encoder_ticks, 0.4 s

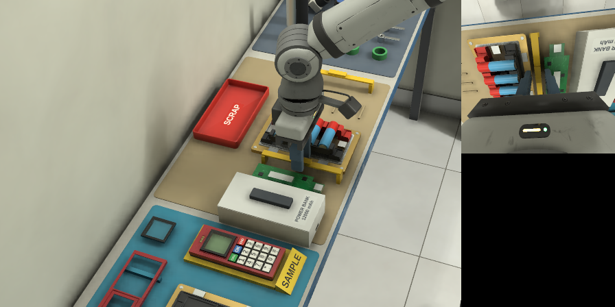R joints -11 31 95 0 55 16, 605 111 34, -1 0 -100, 9 100 0, 26. Torso joints 353. Camera 387 948 896, 28 -66 -70, -95 -32 -7
1918,2399,3131,2050,2669,2234,26,353

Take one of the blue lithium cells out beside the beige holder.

1918,2384,3118,2050,2697,2234,26,353
